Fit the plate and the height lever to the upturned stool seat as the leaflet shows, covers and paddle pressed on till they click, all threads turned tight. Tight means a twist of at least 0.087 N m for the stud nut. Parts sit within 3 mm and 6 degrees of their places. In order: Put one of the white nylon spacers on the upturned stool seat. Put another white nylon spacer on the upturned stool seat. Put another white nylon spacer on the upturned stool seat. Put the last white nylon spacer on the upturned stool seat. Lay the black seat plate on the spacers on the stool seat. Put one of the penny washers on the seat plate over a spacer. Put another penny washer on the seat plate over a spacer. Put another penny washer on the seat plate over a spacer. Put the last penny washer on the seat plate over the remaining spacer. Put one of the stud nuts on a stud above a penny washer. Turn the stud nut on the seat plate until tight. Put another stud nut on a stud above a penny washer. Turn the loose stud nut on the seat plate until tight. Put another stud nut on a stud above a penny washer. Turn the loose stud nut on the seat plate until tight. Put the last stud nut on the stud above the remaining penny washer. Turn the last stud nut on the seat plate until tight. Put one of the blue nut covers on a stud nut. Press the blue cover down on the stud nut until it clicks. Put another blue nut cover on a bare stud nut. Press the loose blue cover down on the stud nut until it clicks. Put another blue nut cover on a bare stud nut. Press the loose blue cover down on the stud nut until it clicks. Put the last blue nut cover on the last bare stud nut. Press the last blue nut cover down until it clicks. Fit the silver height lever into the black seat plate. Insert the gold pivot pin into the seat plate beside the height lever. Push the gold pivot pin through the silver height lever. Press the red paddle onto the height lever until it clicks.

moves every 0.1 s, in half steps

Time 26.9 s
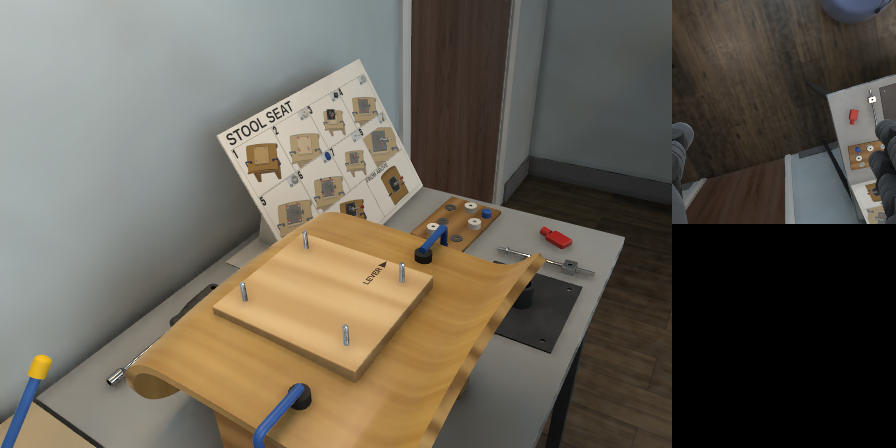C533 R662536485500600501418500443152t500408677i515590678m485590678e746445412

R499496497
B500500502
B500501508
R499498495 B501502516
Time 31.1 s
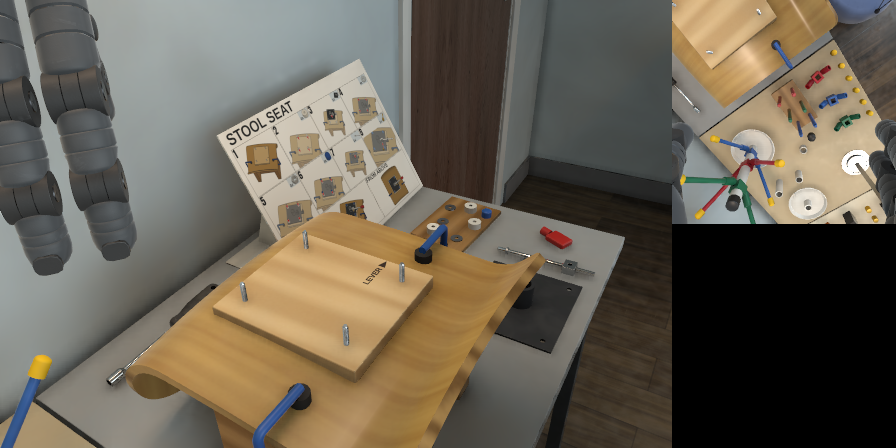C533 R461536329500600500529500404152t500408677i515590678m485590678e557445387

hold
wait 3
R505480503t500508500i500492500m500492500
R510466510t500512500i500488500m500488500
R522474531t500511500i500489500m500489500e537480500
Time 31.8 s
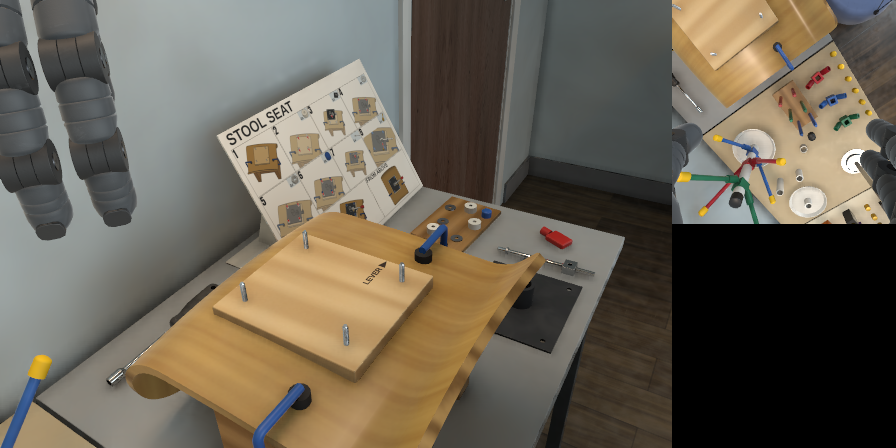C533 R462532331499600499529500404139t500418677i515580679m485580679e559443386

R533494556500498500500t500509499i500490499m500490499e550486517
R542508575t500506499i500489499m500489499
R544520588500498500500t500506500i500489500m500489500
R546526593t500506500i500488500m500488500e552514553
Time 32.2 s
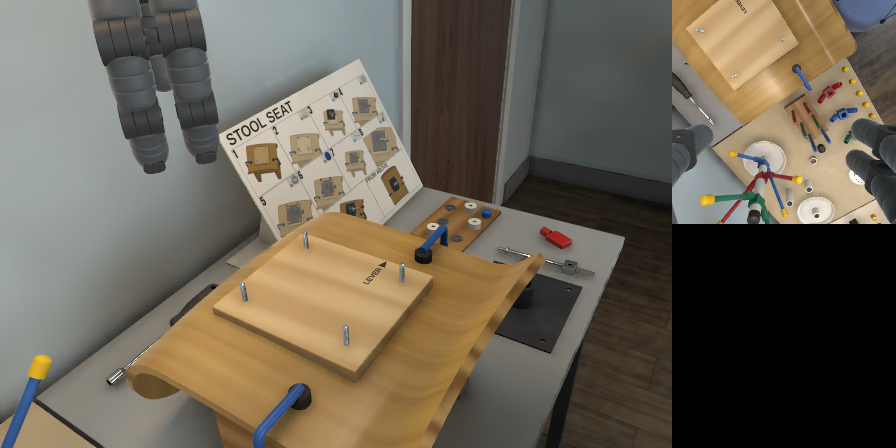C533 R470535348499600499530499405118t500427677i515567678m485567678e571444395

R548526592503498499500t500507500i500488500m500488500e563502539
R550520589t500508500i500488500m500488500e560508544
R551520587502498501500t500508500i500488500m500488500e552522553
R550528593t500509500i500488498m500488498e551526552
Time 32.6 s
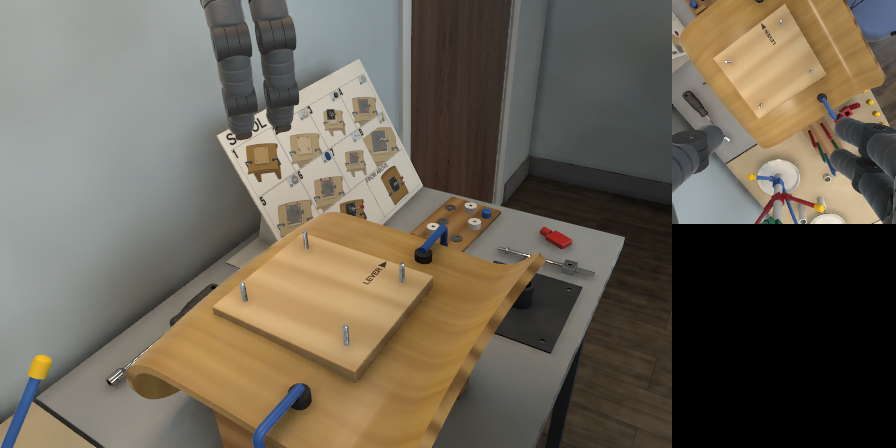C533 R479540365499600499531499405096t500435677i515554678m485554678e585446406

R547530591501498498500t500509500i500488493m500488493e555506525
R540528576503496499500t500510500i500488487m500488487e549498512
R533522558t500510500i500487485m500487485
R532522553t500510498i500489489m500489489
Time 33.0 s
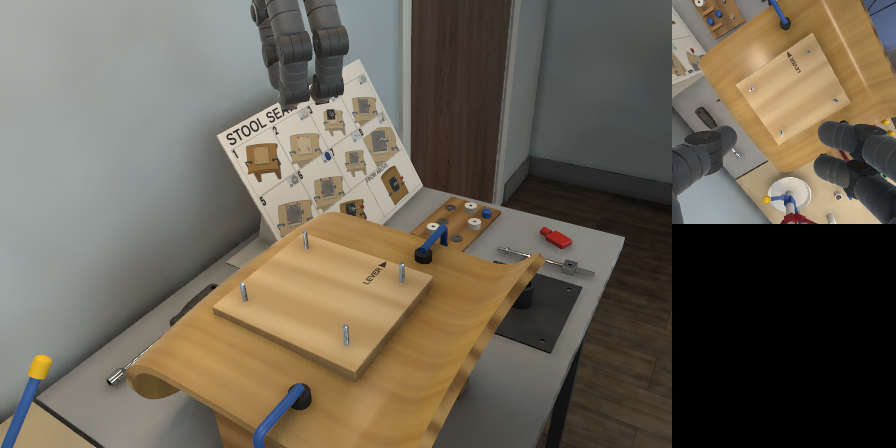C533 R488547382499600499534500406067t500447677i515536665m485536665e596448412

R531524555t500512490i500490495m500490495
R530526556501498498500t500512485i500491498m500491498
R529528554t500512485i500495500m500495500
R528530551t500510491i500495500m500495500
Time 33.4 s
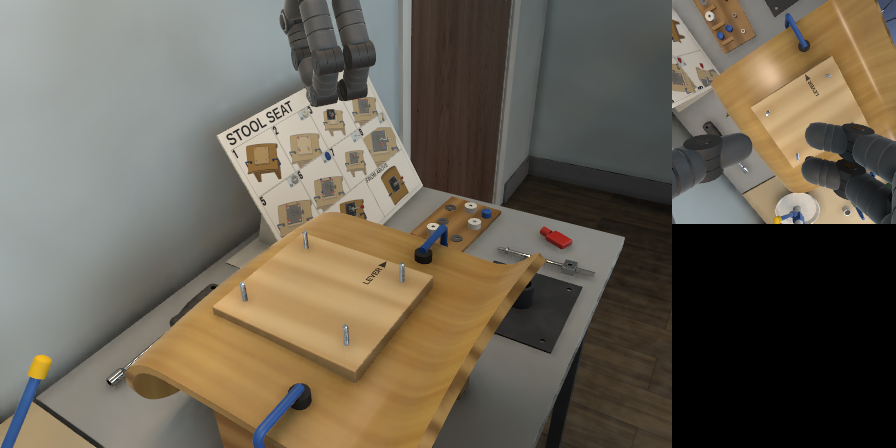C533 R494554396500600499534499406038t500465660i515525660m485525660e603453418

R528530551502498501500t500508496i500496500m500496500
R529532549t500506499
R529532549t500505500i500498500m500498500
R529534549t500507500
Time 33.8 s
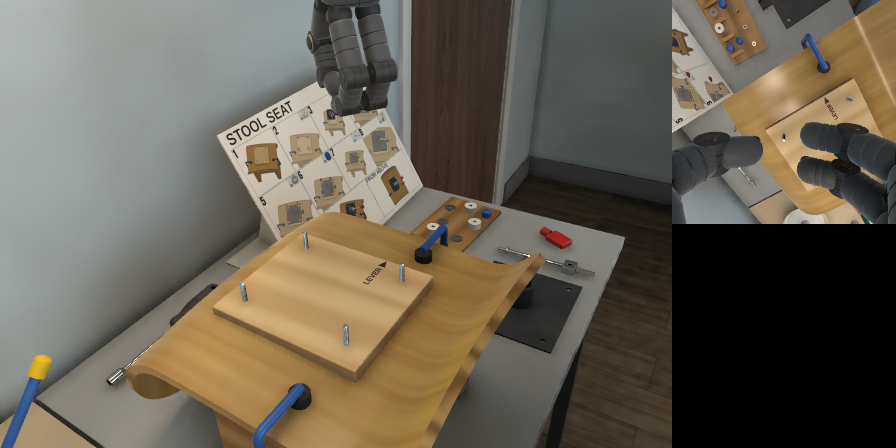C533 R500562408499600499535499406026t500473658i515522660m485522660e609458424

R528534548503498499500t500506499i500497499m500497499
R528536548t500502500i500499500m500499500
R528538548t500503499i500497499m500497499e518518517
R526538547500498500500t500501501i500501501m500501501e518520517
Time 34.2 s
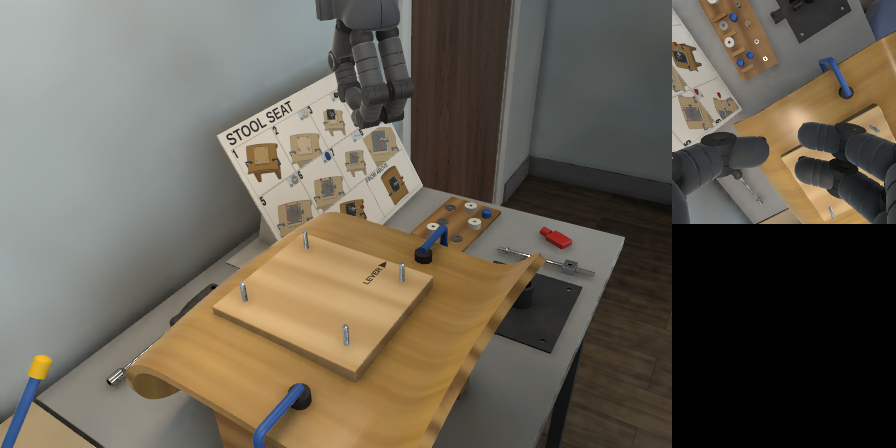C533 R506571418500600500536500407019t500478658i515519660m485519660e614462428

R526538547e515522518
R526540547e515522518
R527542545i500501500m500501500
R526542543502498501500
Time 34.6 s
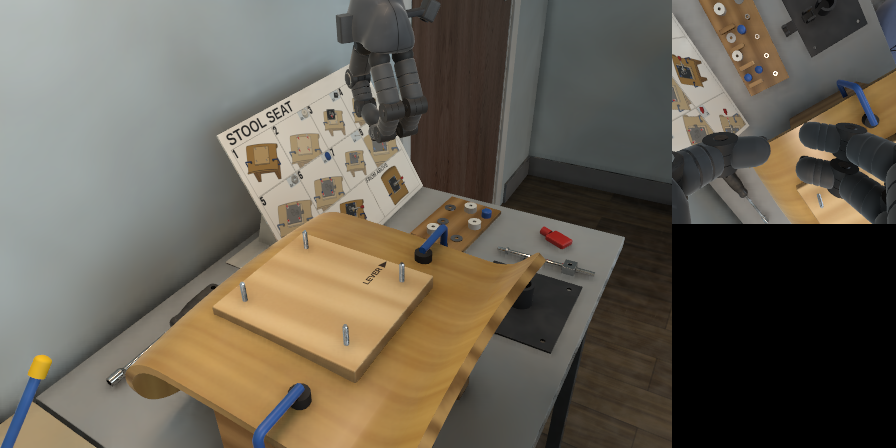C533 R511581429500600499537499407021t500478659i515521660m485521660e618466431

R525542544
R525542544502498501500
R523542543
R524544542
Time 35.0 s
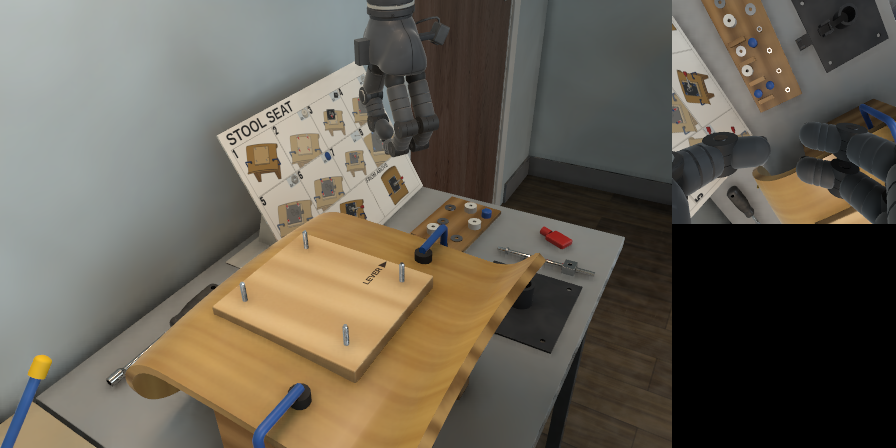C533 R515591439500600499538500408021t500478659i515521660m485521660e622471434

R524544542500498500500
R524544539
R523544541503498499500
R523546541
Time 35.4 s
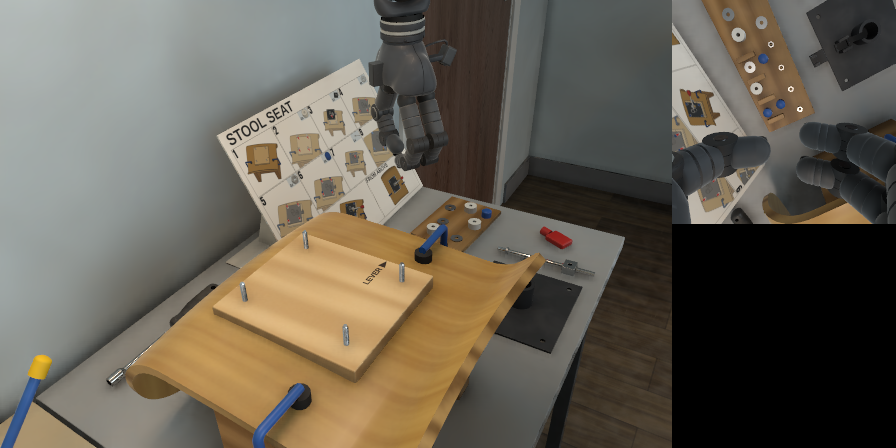C533 R520601448500600500540500408021t500478659i515521660m485521660e623474436

R524546542502498501500
R524546542
R524544542
R523544541
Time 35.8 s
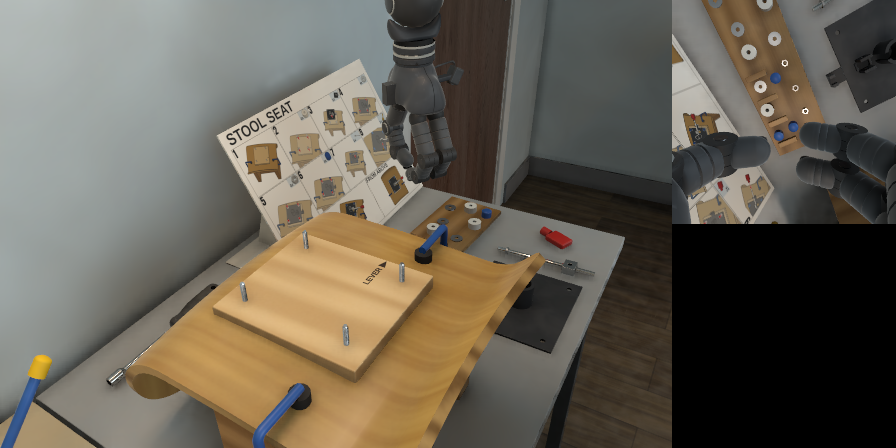C533 R525612457500600500540500409021t500478659i515521660m485521660e625478439

R523546541500498500500
R523546541
R523546541
R523544541502498501500
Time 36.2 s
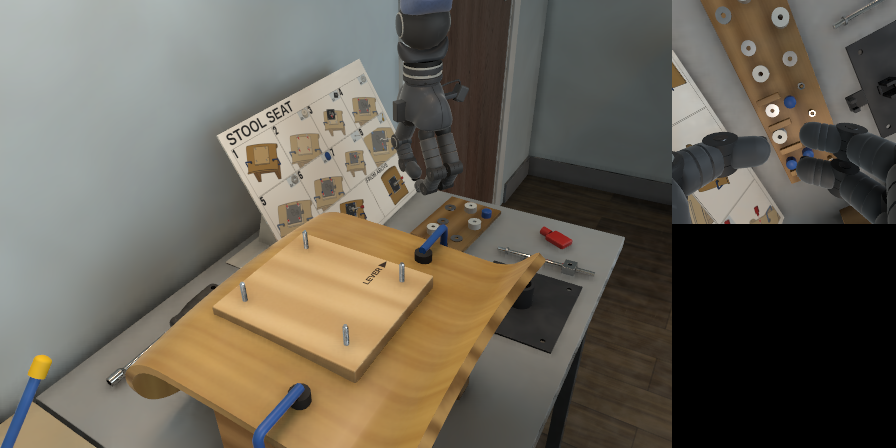C533 R530623466500600499542499409021t500478659i515521660m485521660e624482441

R523544541
R521542540
R520542537
R519538532502498501500
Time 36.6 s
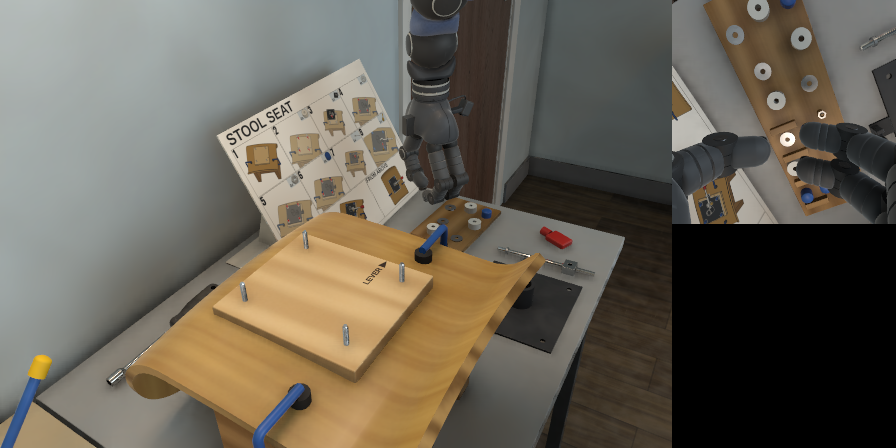C533 R534633475500600499543499409021t500478659i515521660m485521660e624486443

R517534526
R511528520
R510526515
R507524508
